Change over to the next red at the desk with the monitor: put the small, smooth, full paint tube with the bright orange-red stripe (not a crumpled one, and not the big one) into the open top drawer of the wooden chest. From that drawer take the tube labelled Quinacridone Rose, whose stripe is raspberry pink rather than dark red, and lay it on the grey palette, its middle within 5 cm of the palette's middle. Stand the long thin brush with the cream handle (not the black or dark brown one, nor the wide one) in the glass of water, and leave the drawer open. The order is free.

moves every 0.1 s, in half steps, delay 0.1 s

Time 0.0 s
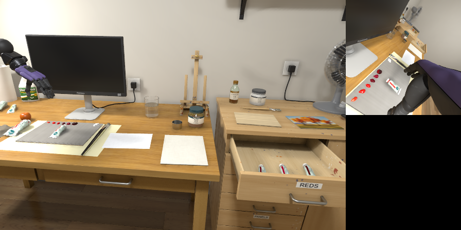C521 R344573497500600500600500492093t515490622i521603619m504605623r487605619l472601598e283513436

hold
Rm500499500
Ri498500500m500485501r500493502l500498501
Ri496500500m500461494r500464501l501481507
Ri495500500m501442477r501442485l504457503
Rm502449466r503439464l509440482
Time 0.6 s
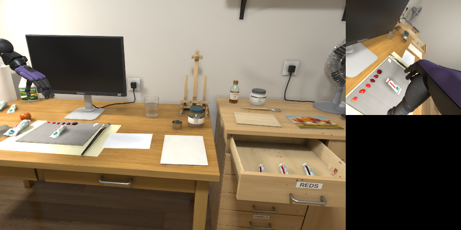C521 R344573497500600500600500492080t515490622i518603619m504566617r487570620l473581605e283513436

Rm502470471r504462462l509452467
Rr503484472l507474470
Rm501497493l503493484
Rt500501500i500499500r500499494
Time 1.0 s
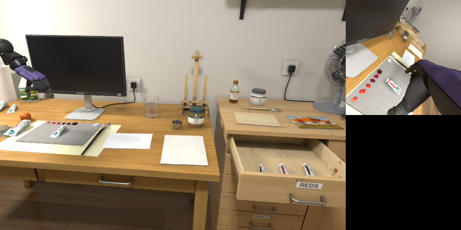C521 R344573497500600500600500492065t515490622i516603619m506536588r491532581l481533573e283513436

R515508495t500509500i499492502l501500498
R537522488503502499500t500512500i499490503
R556534480506504499500t500511500i499490503
R567542477506504499500t500509496i500490498
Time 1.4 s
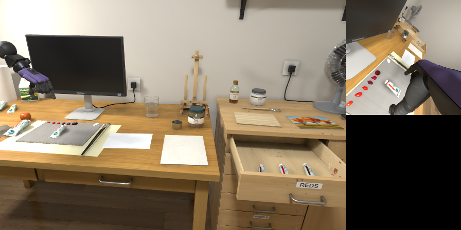C521 R351577494500600502600500491049t515501622i515594621m507536587r491532579l481533571e285514434

R565540478506504499500t500511488i501486486
R551530483506504499500t500510487i501488483
R531518489t501510489i501491487
Ri501498494
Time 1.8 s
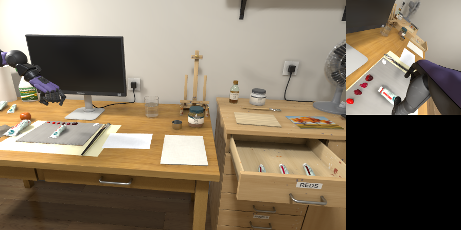C521 R362584491500600504599500488030t515513610i516579608m507536587r491532579l481533571e289514432

R501502498t501505497i501498499
Rt500509497i501492497m500499499r500499498l501499498
Rt500501499i500499500m499500500r500499499l501500500
R500504500t500500499
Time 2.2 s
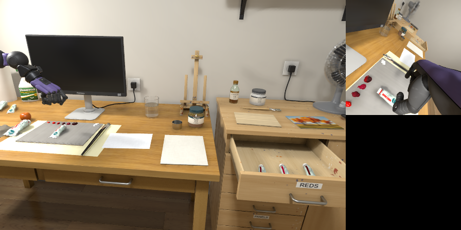C521 R362584491501600505599500488017t516522606i517573604m506536586r491531578l482532570e290515431

R500518500m500501501e500518500
R500534500t500499500e500536500
R500546500e500544500
R500552500e500542500
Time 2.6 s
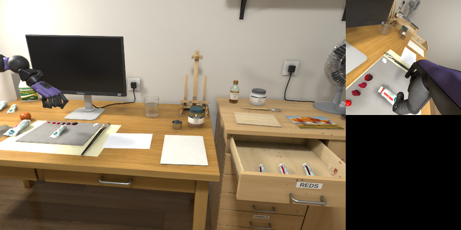C521 R362591491501600505599500489022t516519606i517577605m506537587r491531578l482532570e290521431

R500548500e500540500
R500540500e500540500
R502538501e500540500
R500536500e500540500
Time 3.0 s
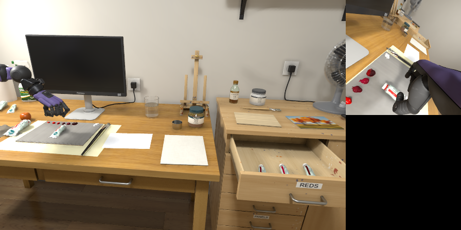C521 R362600491501600505599500488022t516519606i517577605m506537587r491531578l482532570e290527431

R500524500e498540499
hold
R500502500
hold
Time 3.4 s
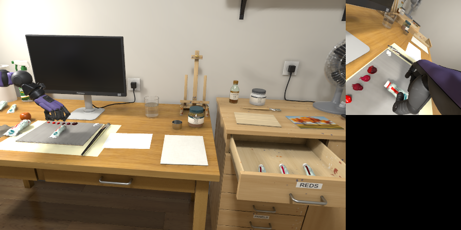C521 R362604491501600505599500488022t516519606i517577605m506537587r491531578l482532570e289535431

hold
hold
R499522502
R497544501
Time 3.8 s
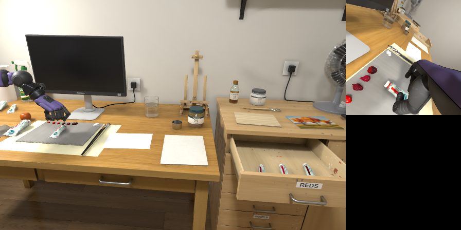C521 R362606491501600505599500489022t516519606i517577605m506537587r491531578l482532570e290534431

R498548499
R500540500
R502532501
R500526500
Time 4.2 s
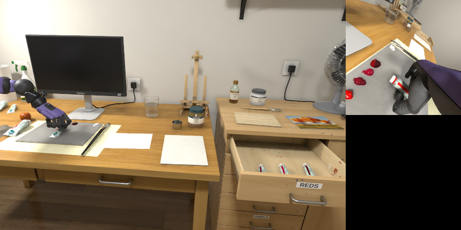C521 R362615491501600505599500488022t516519606i517577605m506537587r491531578l482532570e291534433

R500514500
hold
hold
Rt500504499i500496500
Rt501504498i501495500
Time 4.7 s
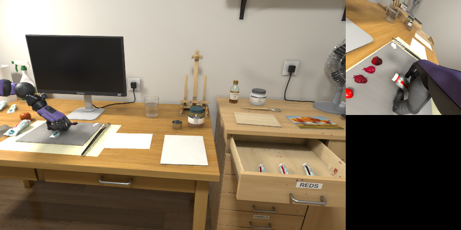C521 R362617491501600505599500488021t516520605i517576605m506537587r491531578l482532570e291534433

Rt501504498i501495500
Rt501504499i501495500
Rt500504500i500495500
Rt500504500i500495500
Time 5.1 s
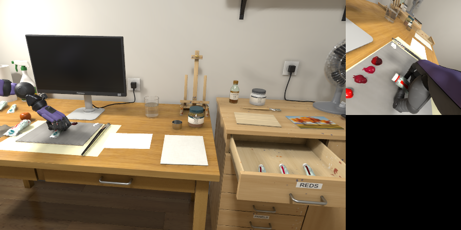C521 R362617491501600505599500488013t517525604i518570605m506537587r491531578l482532570e291534433

Ri500495499
Rt500502500i500495499
Rt500499500i500499500
Rt500502499i500497499m500499498r500500498l501500499
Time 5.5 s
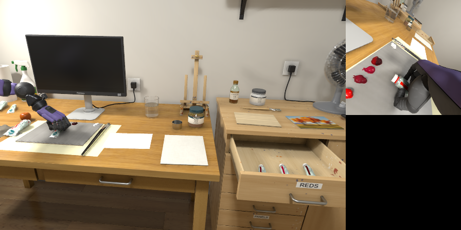C521 R362617491501600505599500488009t517527604i518566605m506537587r491531578l482532570e291534433

Rt500505498i501494497m500498496r500499496l501499496
Rm500498496l502499496
R500498500t501507498i502492497m500498496r500499496l502499496
R499478497m500498496r500499496l502500496
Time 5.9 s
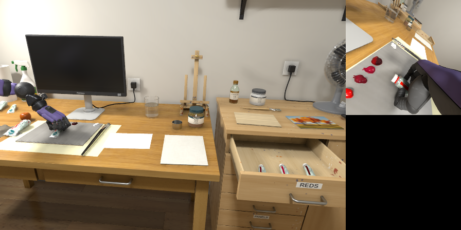C521 R362617491501600505599500488007t517528604i518565605m506534583r491530575l483531566e291534433

R499458494502498501500i501492497m500498496r500499496l501499496
R497452479502492501500m500499496r500499496l501499496
R496456459503484499500m500499496r500499496l501499496
R494470443503478499500t500507496m500499496r500499496
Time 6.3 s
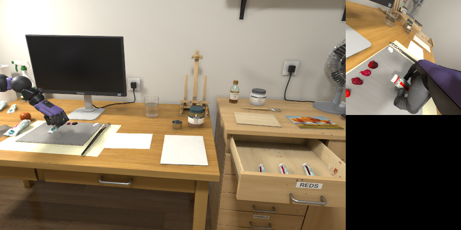C521 R362608488500600506600500493005t518528605i518565605m507533578r491529571l483530561e289536428

R495486439504474501500m500499496r500499496l500500498
R495494449504478501500m500499496r500500496l500501498
R495498461503484499500
R497498483503490499500m500500497r500500496l500501499
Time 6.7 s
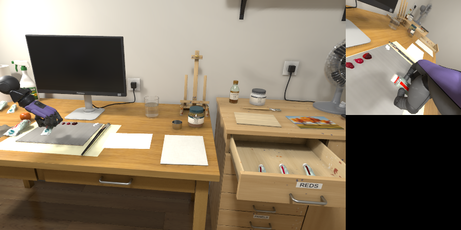C521 R360605476499600508600501510004t518529605i518565605m507532573r492528567l483530558e282540410

hold
hold
Rm500501498r500501497
hold
hold
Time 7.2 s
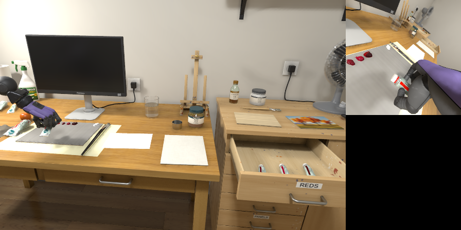C521 R360605475498600509599500513005t518529605i518565605m507532570r492529564l483531556e280541406

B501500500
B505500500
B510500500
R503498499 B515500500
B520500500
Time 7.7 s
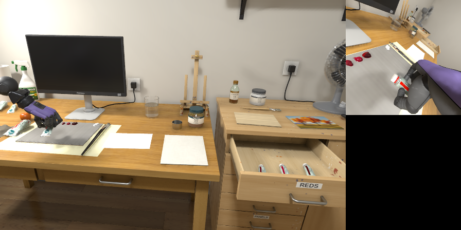C521 R363605474499600509599500512005t518529605i518565605m507532570r492529564l483531556e284541406

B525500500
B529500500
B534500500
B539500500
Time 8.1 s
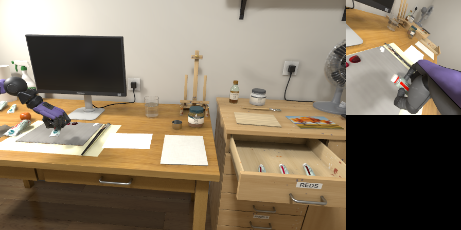C521 R374605473499600509599500512005t518529605i518565605m507532570r492529564l483531556e296541405

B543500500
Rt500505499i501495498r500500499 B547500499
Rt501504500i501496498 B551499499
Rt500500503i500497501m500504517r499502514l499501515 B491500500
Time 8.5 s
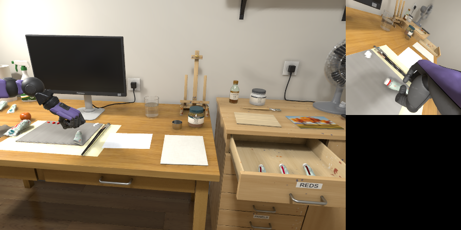C521 R391605472499600509599500512000t518535601i519557602m507532570r492529564l483531556e311541404

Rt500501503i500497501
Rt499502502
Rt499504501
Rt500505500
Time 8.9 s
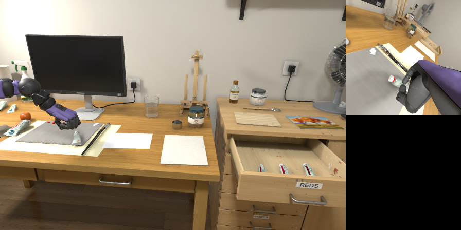C521 R387605472498600509599501512000t518538604i520553602m507536585r491531578l482532570e308541404

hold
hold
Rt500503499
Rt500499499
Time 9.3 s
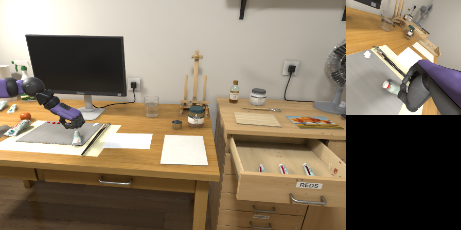C521 R389605472499600509599500512000t517541605i520553603m507536586r491531578l481532571e309541404

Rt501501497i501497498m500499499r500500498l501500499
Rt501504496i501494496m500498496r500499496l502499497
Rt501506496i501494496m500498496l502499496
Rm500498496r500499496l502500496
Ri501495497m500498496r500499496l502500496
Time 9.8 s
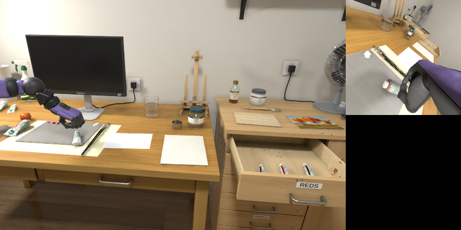C521 R389605472499600509599500512000t518541603i520551601m507535583r491530575l483531567e309541404

Ri501496497m500498496r500499496l501500496
Rt501505497i501497497m500499497
Rt500498500i500504500m500501500r500500499l501500501
Rt498487503i498517503m500502505r500501503l500501505
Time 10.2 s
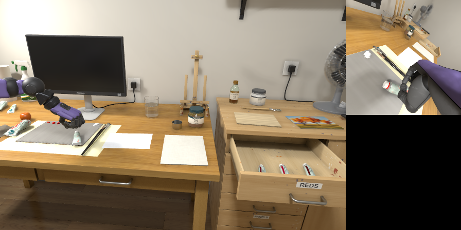C521 R389605472499600509599500512000t518541603i521551601m507533579r491529572l483531562e309541404

Rt498479503i496525504m499503508
Rt499481503i496521503r500501503
Rt499488502r500501503l500500502
Rt500495500m500501501l499501502
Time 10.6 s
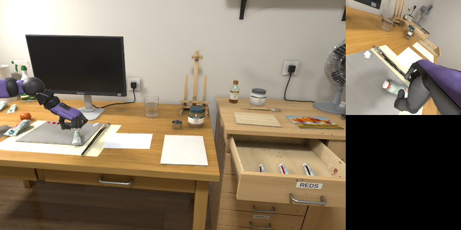C521 R389605472499600509599500512019t516521606i517576605m506536586r491531576l483532567e309541404

Rl499501502
R500500500500498500500l500501503
R501502503498490499500t501501499i500499500
R501504503497482498500t500501499
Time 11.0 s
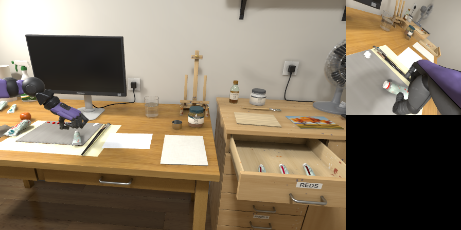C521 R389605472498600509599500513023t516518606i516578605m506536587r491531578l482532569e309541404

R501506506497476498500l500500501
R501508506496472499500
R502506504496476499500
R501504503498482499500
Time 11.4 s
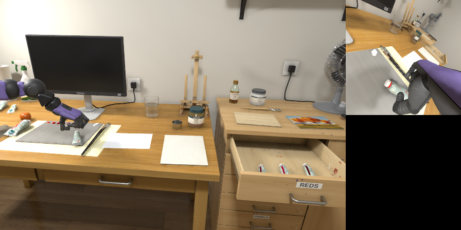C521 R389606473498600506595500530022t516520606i517577605m506536587r491531579l482532570e308541402

R499502502500490500500
hold
R500500500
hold
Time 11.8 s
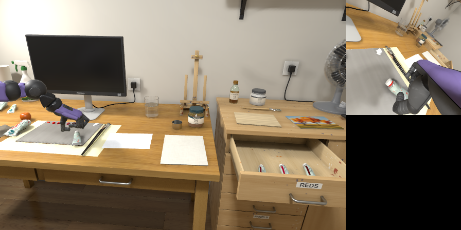C521 R389606474498600505593500538022t516520606i517577605m506536587r491531579l482532570e308541402

R500504500
R502526501
R502548501
R500548500
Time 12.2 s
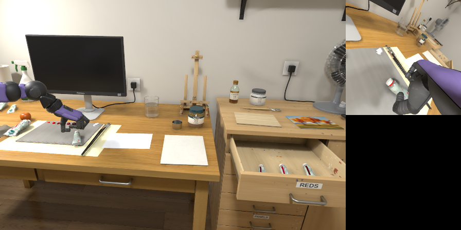C521 R390609474498600505593500538022t516520606i517577605m506536587r491531579l482532570e308541402

R500536500
R500520500
hold
hold
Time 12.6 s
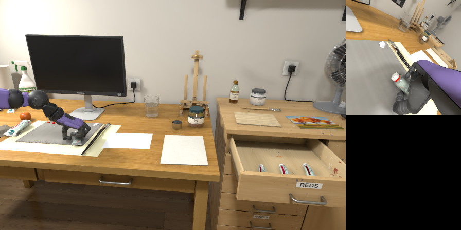C521 R390617474498600505593500538022t516520606i517577605m506536587r491531579l482532570e310541404

hold
Rt501504498i500495500
hold
Rt501504499i501495500
Rt501505500i501495500
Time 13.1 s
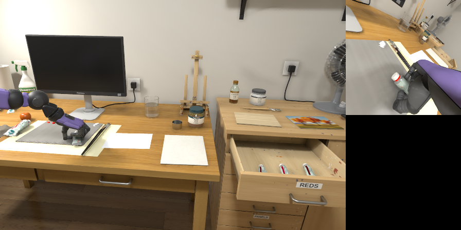C521 R389617474498600505593500538016t517523604i517572605m506536587r491531579l482532570e310541403

Ri501495500
Rt500503500i500495500
Rt500502500i500495500
Ri499500500
Rt500500499i501498499m500500499r500500498
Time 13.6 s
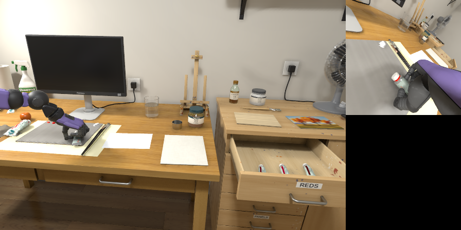C521 R390617474498600505593500538009t517527604i518567606m506536587r491531579l482532570e310541403

Rt500503498i501495497m500499496r500499496l501500497
Rt500505498i501493497m500498496l501499496
Rm500498496r500499496l502499496
R500486500t500507498i501493497m500498496r500499496l502499496
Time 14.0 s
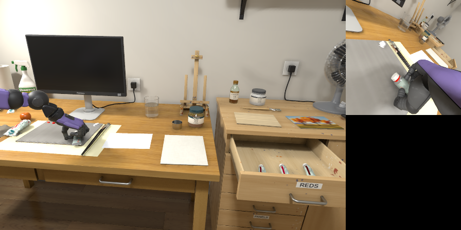C521 R389617474498600505593500538007t517528604i518566605m506535583r492531576l483532567e310541403

R500460500t501507498i501493497m500499496r500499496l501499496
R499444497m500499496r500499496l501499496
R501442496501500498500m500499496r500499496l501499496
R500456493m501499496r500499496
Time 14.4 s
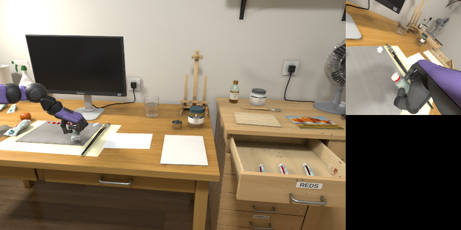C521 R390607473499600505593499537006t518528604i518565604m506533578r492529571l484530561e307541401

R499480497m501499496r500499496l500500498
Rm500499496r500499496l500501498
hold
Rm500500497r500500496l500501499
B501500500
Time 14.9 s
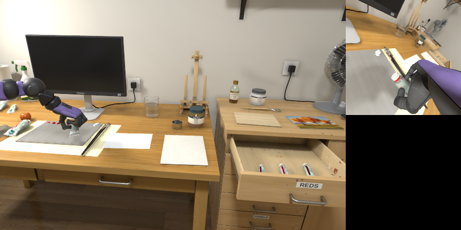C521 R389604473499600505593499538005t518529604i518565604m507532572r492528566l483531558e307541401

B505500500
B511500500
Rm500500499r500501497l501500500 B517500500
B523499500
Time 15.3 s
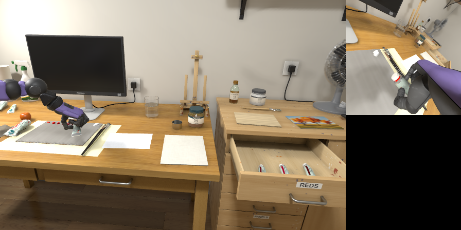C521 R394604472499600505593499537005t518529604i518565604m507532571r492529565l483531557e311541400

B528499500
B533500500
B538501500
B544500500
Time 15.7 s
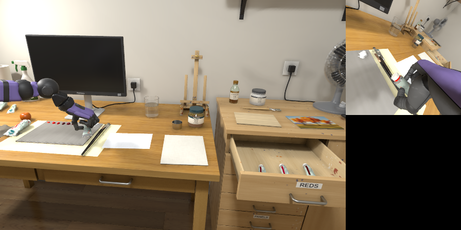C521 R408604471499600505593499537005t518529604i518565604m507532570r492529564l483531556e325541399

B548499500
B552500500
B556500500
B560500500
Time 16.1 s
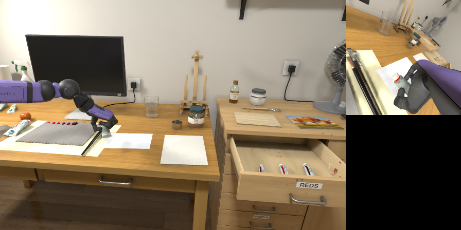C521 R427604470499600506593499537005t518529604i518565604m507532570r492529564l483531556e342541398

B563500500
B565500500
B567500500
Rt499507496i501493498l500500501 B570500500
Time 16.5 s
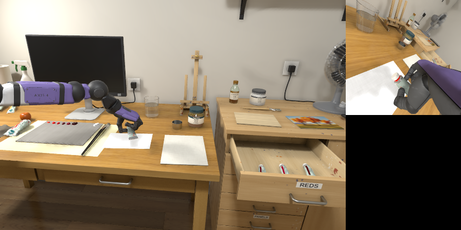C521 R455604467499600505593499537005t518529604i518565604m507532570r492529564l483531556e369541395

B572500500
B572499500
B573499500
B573500500
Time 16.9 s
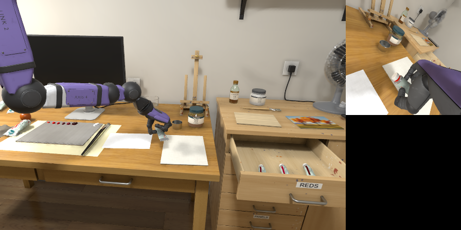C521 R487604464499600505593499537005t517529604i518566606m507532570r492529564l483531556e400541393

B573500500
B572500500
B571500500
B569500500
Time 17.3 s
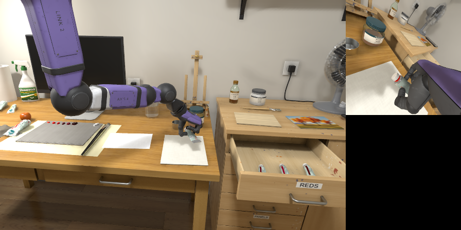C521 R523604462499600506593499537005t517529604i518566606m507532570r492529564l483531556e440541389

B567500500
Rt501506497 B565500500
B562500500
B558500500
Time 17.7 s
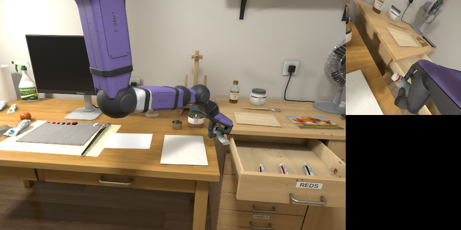C521 R551604459499600505593499537005t517529604i518566606m507532570r492529564l483531556e469541387

B554500500
B550500500
B546500500
B542500500
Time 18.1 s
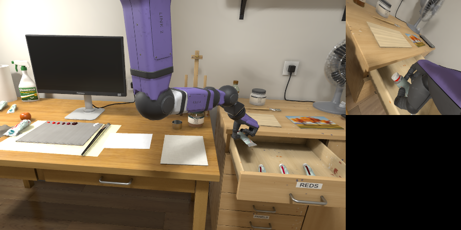C521 R571604458499600505593499537005t517529604i518566606m507532570r492529564l483531556e486541386

B537499500
B532499500
B526501500
B520501500
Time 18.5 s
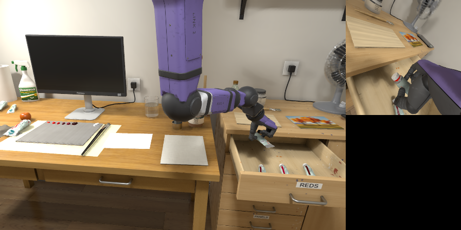C521 R588604456499600505593499538005t517529604i518566606m507532570r492529564l483531556e505541384

B515499500
B509499500
Ri502491496
hold
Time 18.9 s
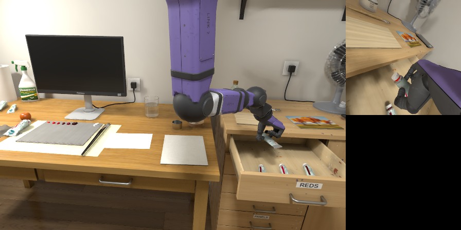C521 R592604456499600506593499538005t517529604i518566606m507532570r492529564l483531556e510541383

hold
hold
hold
R501512503503508499500
R502530508507516497500
